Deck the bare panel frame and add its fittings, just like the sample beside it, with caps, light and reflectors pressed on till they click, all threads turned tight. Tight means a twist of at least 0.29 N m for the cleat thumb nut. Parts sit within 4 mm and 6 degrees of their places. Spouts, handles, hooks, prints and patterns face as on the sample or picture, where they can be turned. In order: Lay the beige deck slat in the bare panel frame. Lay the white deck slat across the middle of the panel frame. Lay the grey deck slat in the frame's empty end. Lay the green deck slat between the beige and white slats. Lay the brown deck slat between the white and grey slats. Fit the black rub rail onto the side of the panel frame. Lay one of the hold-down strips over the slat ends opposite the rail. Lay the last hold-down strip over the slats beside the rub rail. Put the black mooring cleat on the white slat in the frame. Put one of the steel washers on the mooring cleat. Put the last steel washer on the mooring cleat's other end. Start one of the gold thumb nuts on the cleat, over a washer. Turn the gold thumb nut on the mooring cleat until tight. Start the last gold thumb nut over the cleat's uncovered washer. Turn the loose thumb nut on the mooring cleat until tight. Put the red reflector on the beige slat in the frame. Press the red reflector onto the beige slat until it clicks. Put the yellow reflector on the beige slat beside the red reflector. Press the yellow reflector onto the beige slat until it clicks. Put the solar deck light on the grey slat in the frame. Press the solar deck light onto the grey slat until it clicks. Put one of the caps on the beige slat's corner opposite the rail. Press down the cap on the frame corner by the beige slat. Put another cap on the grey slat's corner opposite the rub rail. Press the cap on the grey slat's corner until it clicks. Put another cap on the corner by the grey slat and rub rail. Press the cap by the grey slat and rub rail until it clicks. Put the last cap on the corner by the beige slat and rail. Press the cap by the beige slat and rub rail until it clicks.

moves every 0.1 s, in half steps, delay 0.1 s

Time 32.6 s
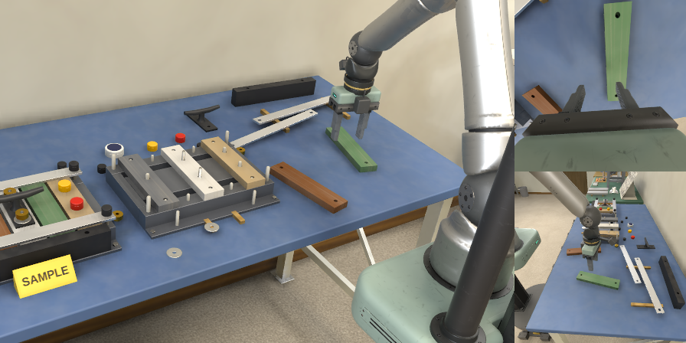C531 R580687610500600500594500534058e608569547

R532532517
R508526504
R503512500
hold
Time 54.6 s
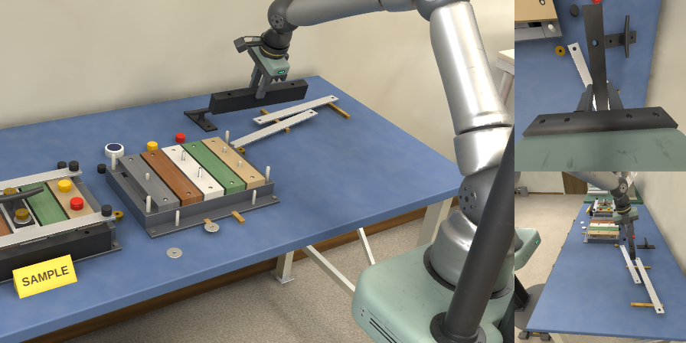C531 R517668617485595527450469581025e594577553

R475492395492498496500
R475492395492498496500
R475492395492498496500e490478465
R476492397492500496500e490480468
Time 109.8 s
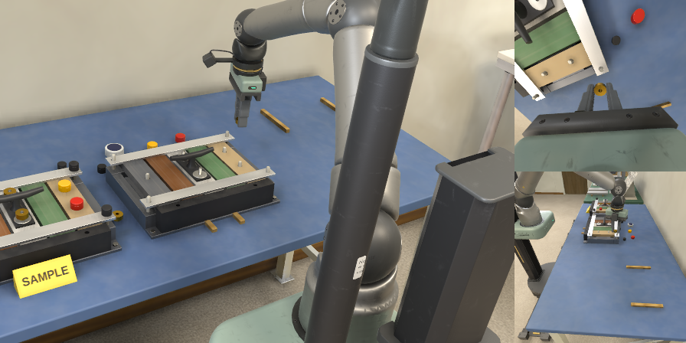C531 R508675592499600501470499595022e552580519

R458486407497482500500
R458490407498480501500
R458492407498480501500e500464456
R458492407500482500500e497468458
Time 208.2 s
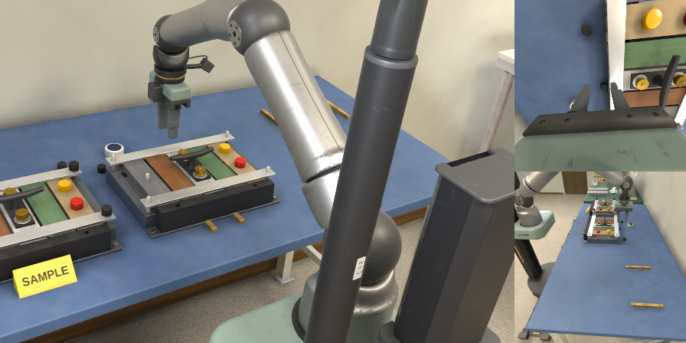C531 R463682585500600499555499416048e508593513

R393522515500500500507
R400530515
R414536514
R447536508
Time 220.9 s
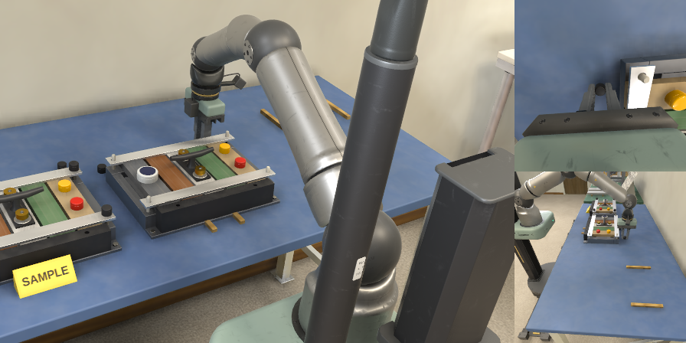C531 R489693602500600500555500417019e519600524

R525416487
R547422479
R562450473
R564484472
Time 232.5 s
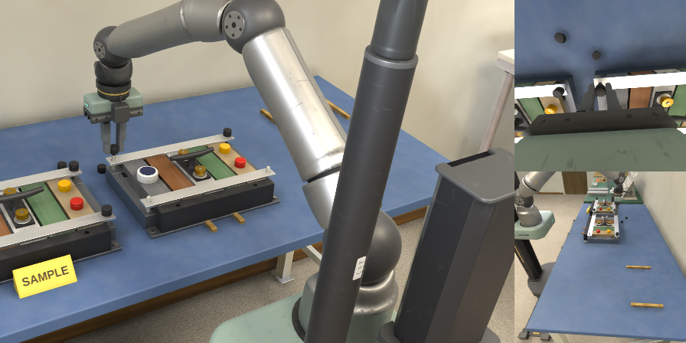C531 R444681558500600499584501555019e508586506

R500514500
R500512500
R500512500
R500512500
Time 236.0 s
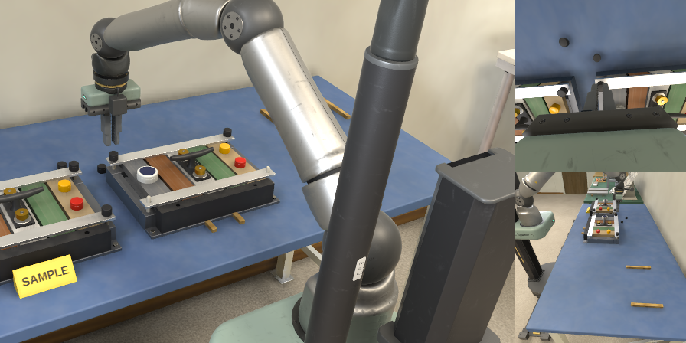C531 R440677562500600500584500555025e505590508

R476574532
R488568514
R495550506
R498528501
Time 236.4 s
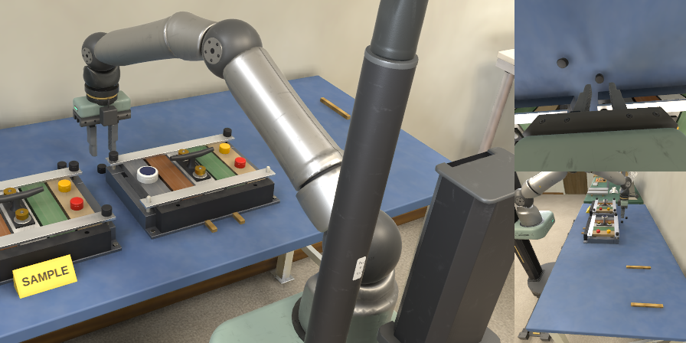C531 R436691568500600500584500555032e500601513

R502512499
hold
hold
hold
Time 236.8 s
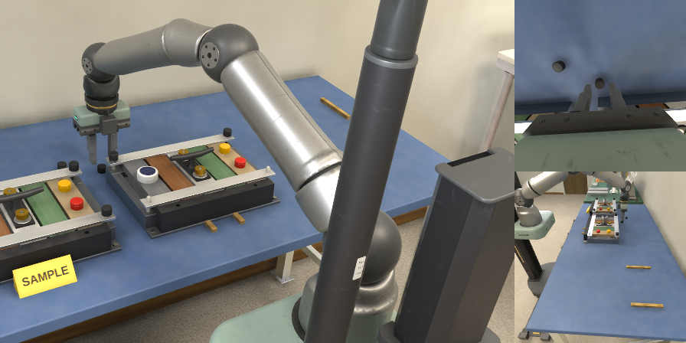C531 R436693568500600500584500555032e500601513

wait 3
R499508498
R499516498499498498500
R500522500
R498524501500500500500
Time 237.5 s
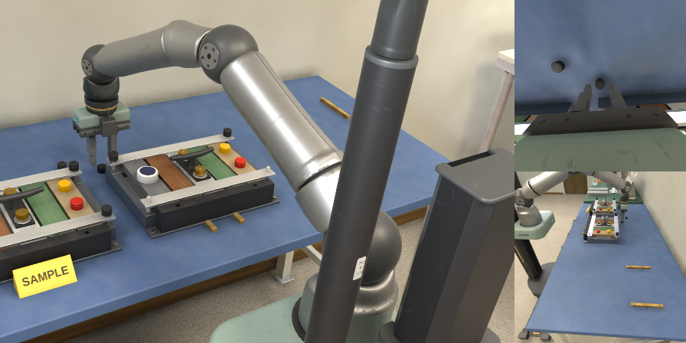C531 R436696568501600500583500556032e499603513

R500522500
R500518500
R500510500
hold
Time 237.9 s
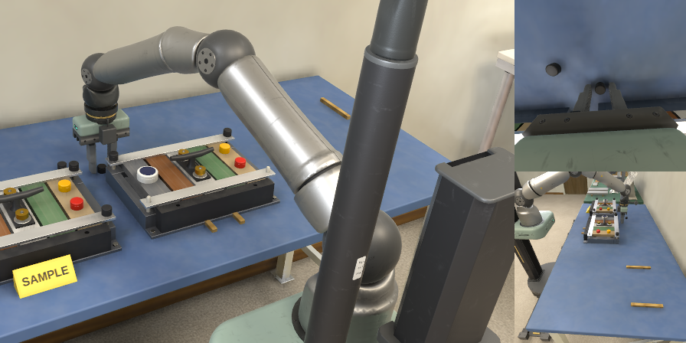C531 R436700568500600500583500555032e499605514

hold
R500498500500500500475
hold
R500500500
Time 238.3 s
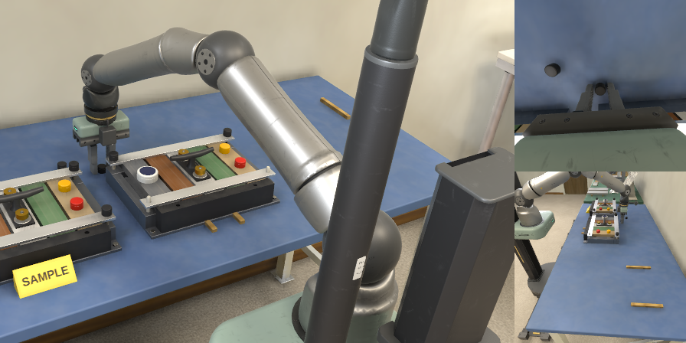C531 R436700568500600500583500555019e499605514

hold
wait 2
R500486500
R500466500e512486499
R500436500
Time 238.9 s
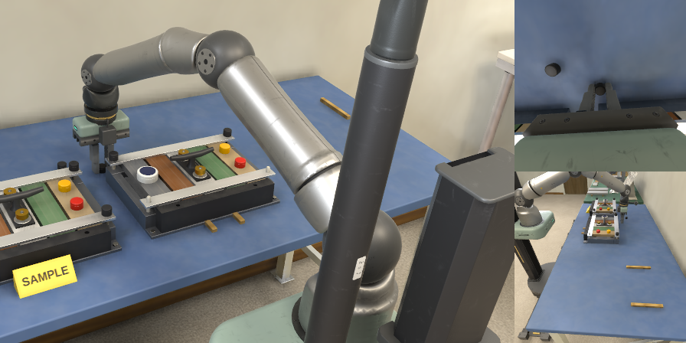C531 R436698568501600500583500555019e500603514

R503416498
R514408478
R529420455
R545450431
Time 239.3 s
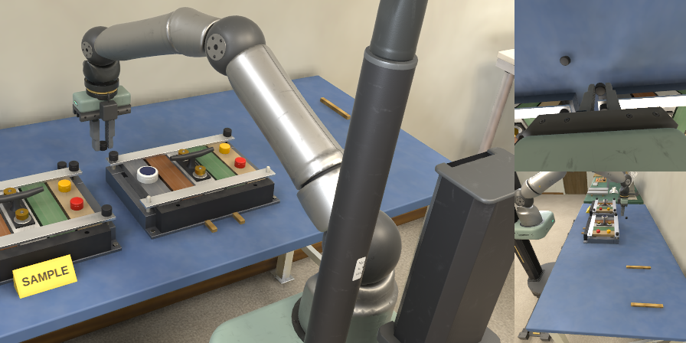C531 R438680565500600500583500555019e505590508

R556484416
R561500410
R562504407
R562506407
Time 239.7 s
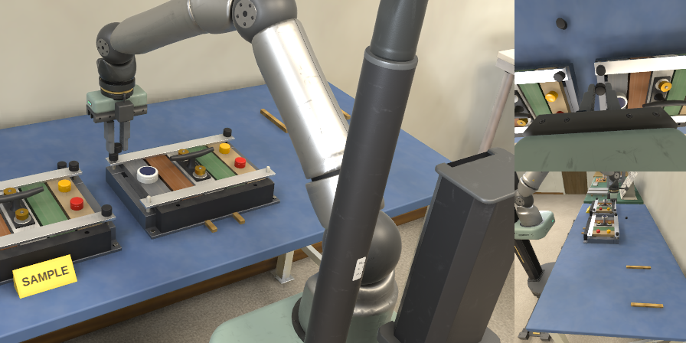C531 R450676546500600501583500555019e515573497

R563506409
R559506414
R552510421
R535516446
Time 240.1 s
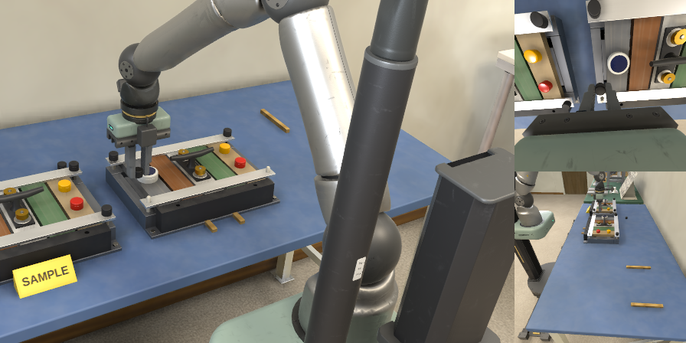C531 R464677527500600501583500555019e524563485

R517520473
R507514490
hold
R500500500
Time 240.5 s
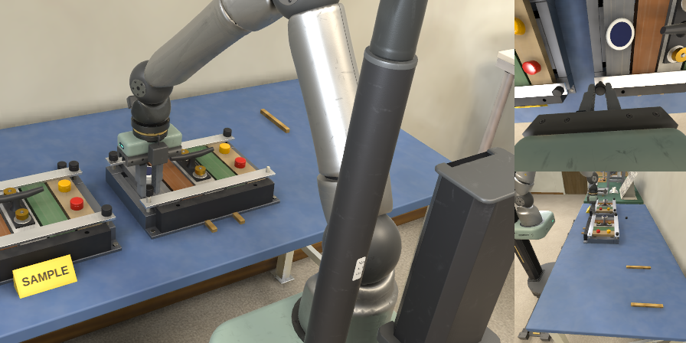C531 R468681521500600500583500555019e524562484

hold
hold
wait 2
R500506500
R500510500
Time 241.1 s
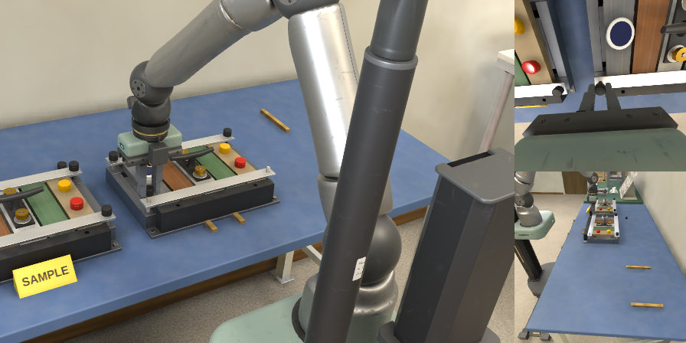C531 R467681521500600500583500555019e524562484

R500512500
R500512500
R500512500
R500512500
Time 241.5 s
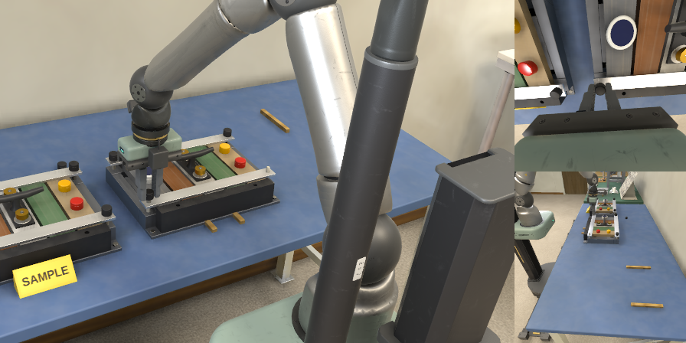C531 R468683521501600500583500555019e523563485

R500508500
hold
hold
R500500500
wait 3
R500500500500500500510
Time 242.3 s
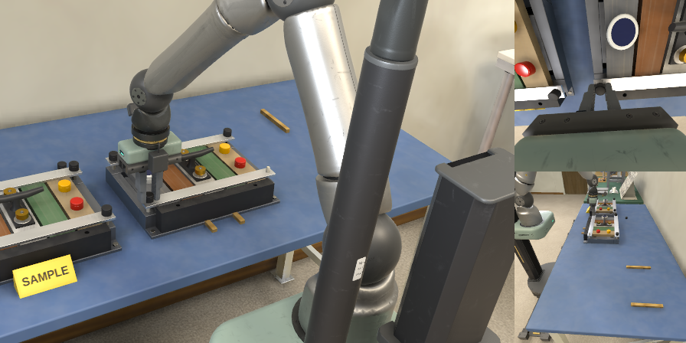C531 R468684521500600500583500555019e523564486

R500500500500500500508
hold
hold
R500498500
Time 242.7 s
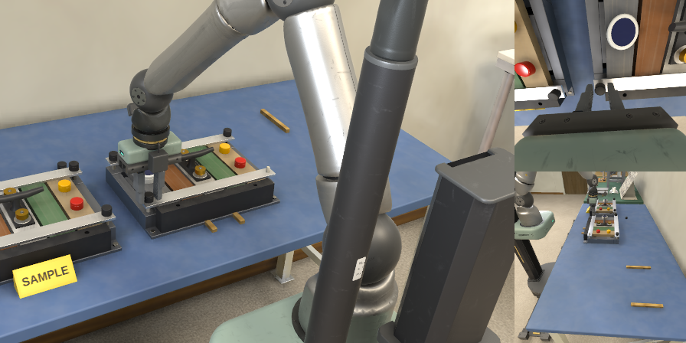C531 R468684521500600500583500555027e523564486

R500490500
R500482500
R498480501
R498482501
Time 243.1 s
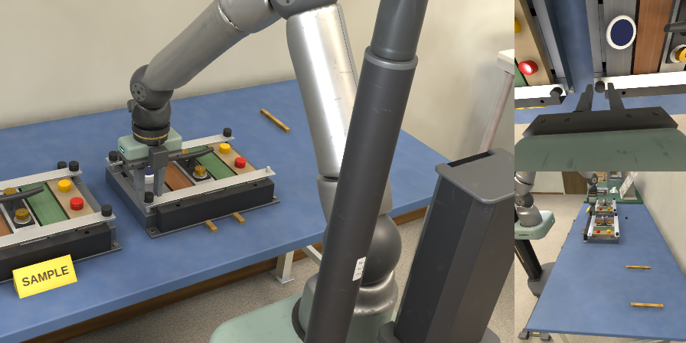C531 R467681521500600500583500555027e524562484

hold
R502500499500500500473
R500506500
R500512500
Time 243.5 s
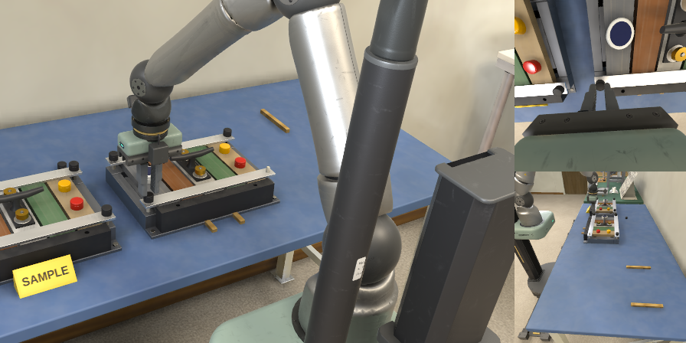C531 R467680521500600500583500555000e524562484

R500518500
R500522500
R500530500
R500536500
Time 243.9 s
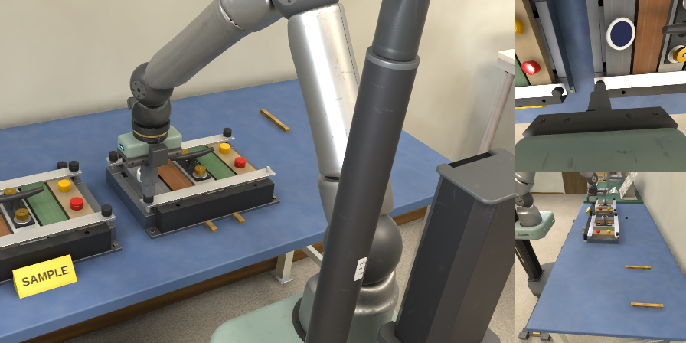C531 R467681521500600500583500555000e524563484

hold
hold
R500520500
R498502501500500500510
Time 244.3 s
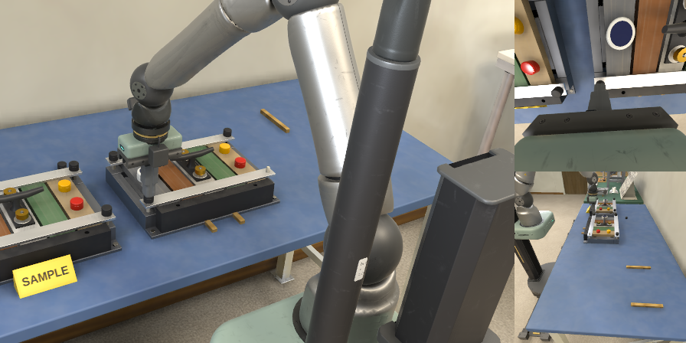C531 R467681521500600500583500556000e524563484

R485472513500500500507
R468448528
R444462549501500502506
R424492566502500503511
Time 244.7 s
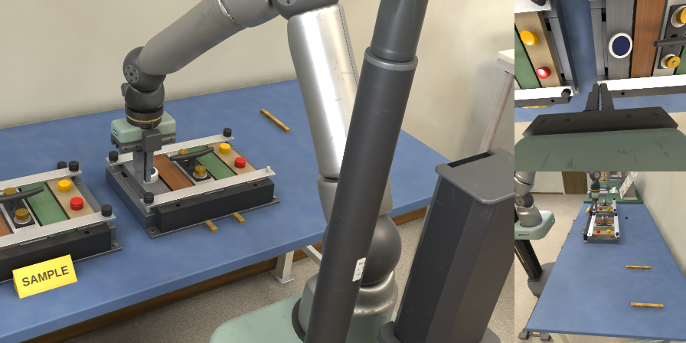C531 R460674527500600500583500555010e522564486

R414508576504500502500
R415508573504500502505
R413508574504500502500
R414508576504500502506
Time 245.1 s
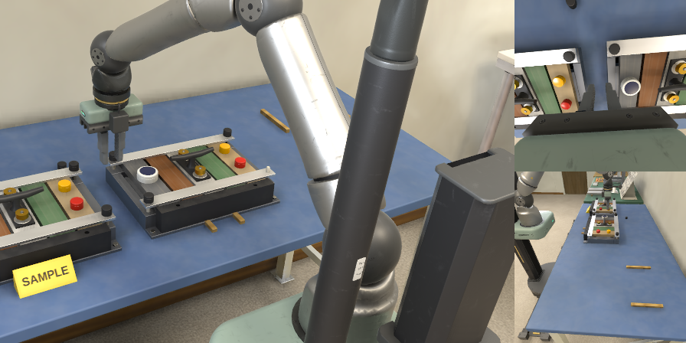C531 R441676543499600502583500555020e509577497

R415508573504500502500
R415510573502500503505
R419514570502500503500
R426522565504500502500
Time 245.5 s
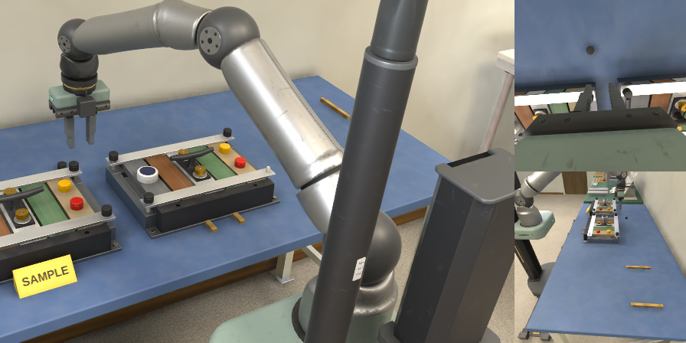C531 R423678559498600504583500555031e496597505

R444544549504500502500
R465570530
R483566514
R493548505
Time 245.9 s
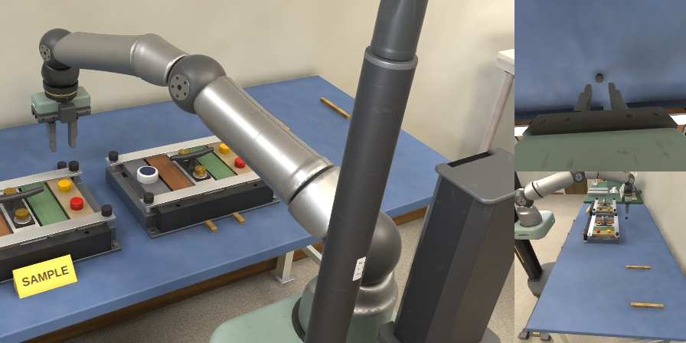C531 R414690566497600505583500555031e487618509

R498524501
R500510500501500502500
hold
hold
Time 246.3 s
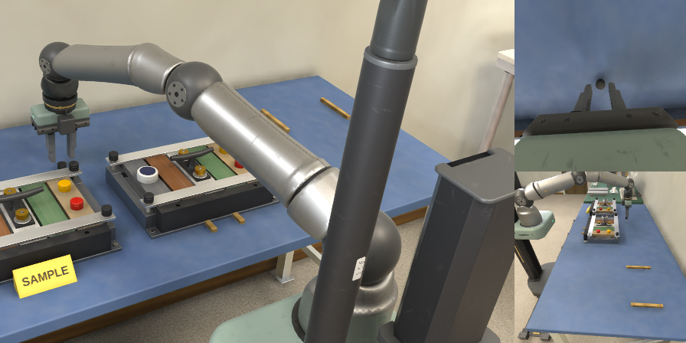C531 R414693566496600506583500555031e487618509

hold
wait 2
R501508502
R501516502
R500522500
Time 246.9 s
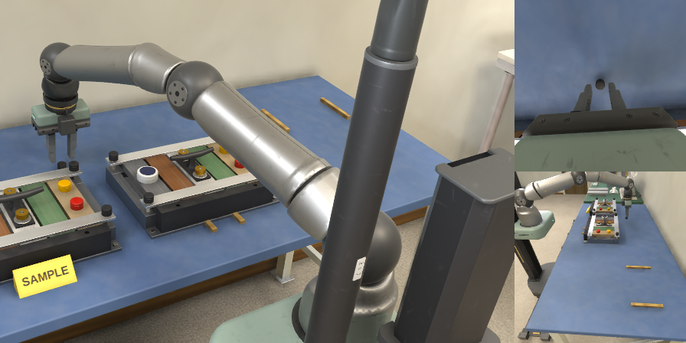C531 R414695567496600506583500555031e487619510

R500522500
R500522500
R500518500
R500510500
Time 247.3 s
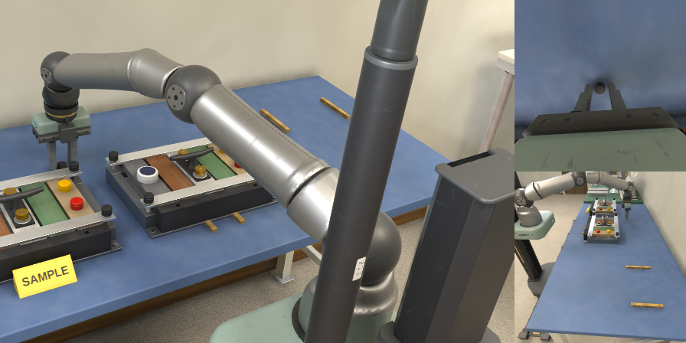C531 R414699567496600506583500555031e487621510

hold
R500500500500502500477
hold
R500500500500500500500
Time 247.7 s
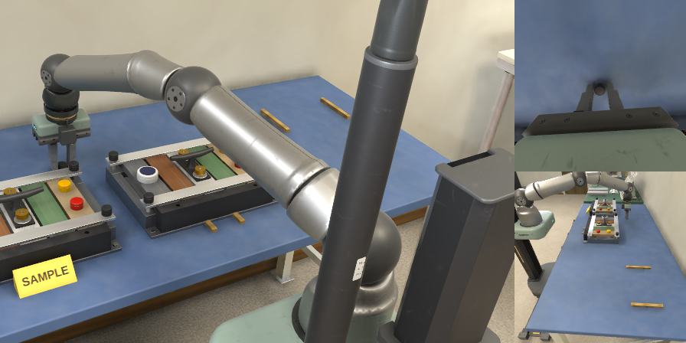C531 R414700567496600506584500555019e487621510

hold
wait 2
R500486500
R500466500
R502436499
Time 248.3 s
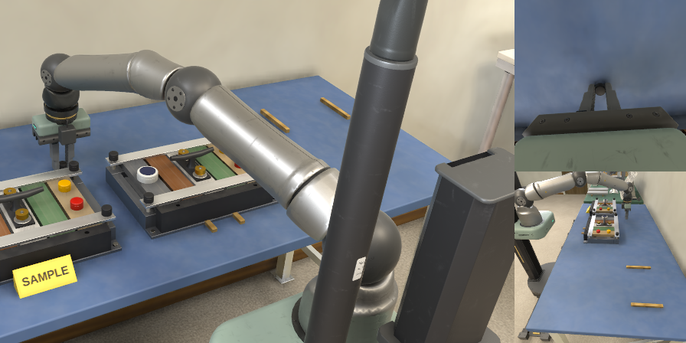C531 R414698567496600506584500555019e487619510

R506414498
R526406499
R552416497
R580442495
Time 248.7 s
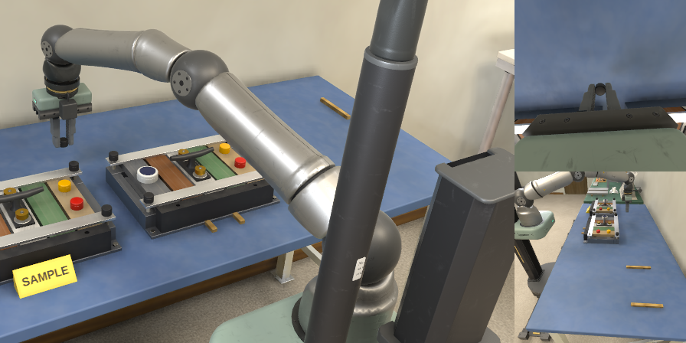C531 R418680566496600506584500555019e493604508

R600472493e577398494
R610492493e581412494
R612496492
R609496491
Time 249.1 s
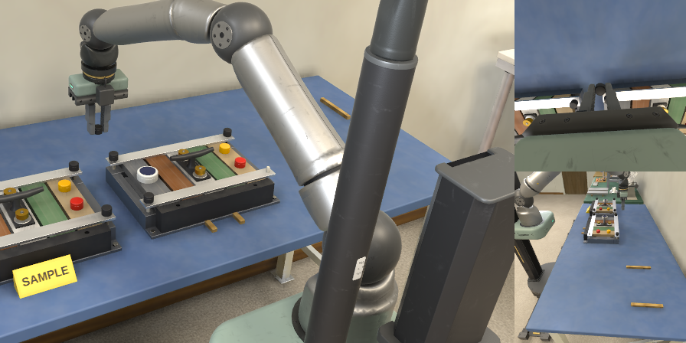C531 R440674565496600506584500555019e510584506

R610496493
R610496493
R610496493
R610496493
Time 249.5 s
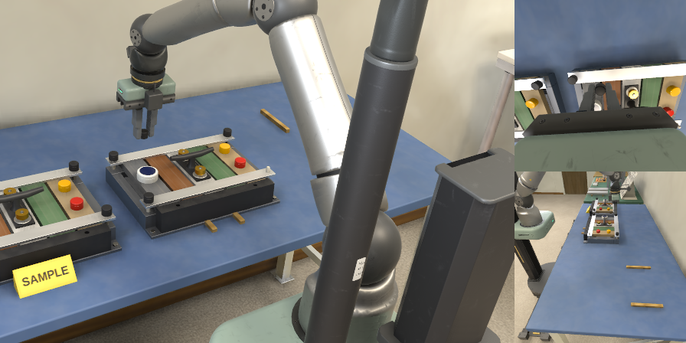C531 R465673564496600506584500555019e525572501

R610496493
R609494491
R610494493
R610496493
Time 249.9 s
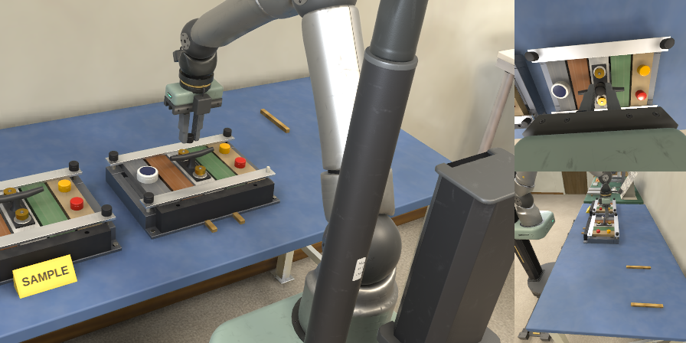C531 R489672562496600506584500555019e537564496

R610496493
R610496493
R607500495
R594520494
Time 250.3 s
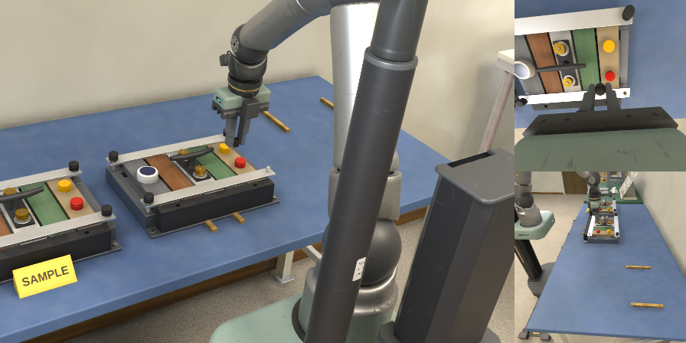C531 R513671561496600506584500555019e547560490

R574540494
R542546497
R514536500
R503520500
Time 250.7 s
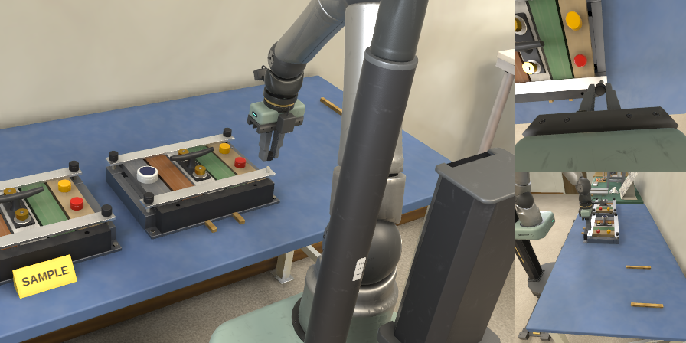C531 R527679560496600506584500555019e550561493

hold
hold
hold
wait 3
R500504500
